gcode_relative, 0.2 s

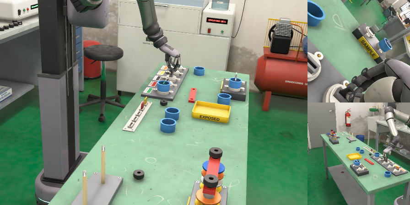R 447 -100 62, 4 -1 -100, 99 -13 4, 0, tips 12 34 104, 20 45 105, 5 46 105, -8 36 47. Base. Camera 579 -1645 576, -12 91 -40, 99 16 6

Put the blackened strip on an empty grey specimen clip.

G91 G1 X-0.1 Y-0.1 Z-5.1
M100 (thumb) -0.5 -2.3 1.2
M100 (index) 0.5 1.1 0.8
